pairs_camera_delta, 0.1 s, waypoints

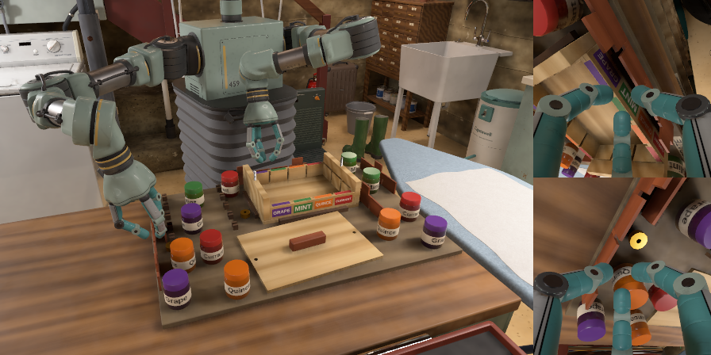R -224 101 773, 26 81 53, 92 -38 13, 22, tips 0 -19 147, 16 9 147, -16 9 147. L -5 -57 1077, 12 98 16, -29 -12 95, 21, tips 0 19 147, 16 -9 147, -16 -10 147. Base. Camera 549, -1 -88 -47

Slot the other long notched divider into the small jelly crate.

R: position x=+0 y=+0 z=+0 grip=-1 thumb thumb_x=+0 thumb_y=+0 thumb_z=+0 index index_x=+0 index_y=+0 index_z=+0 middle middle_x=+0 middle_y=+0 middle_z=+0 | L: position x=-1 y=+27 z=+15 rotation rx=-0.1 ry=-0.6 rz=-0.1 grip=-1 thumb thumb_x=+0 thumb_y=+0 thumb_z=+1 index index_x=+0 index_y=+0 index_z=+0 middle middle_x=+0 middle_y=+0 middle_z=+0 | base forward=+0 left=+0 turn_left=+0.0
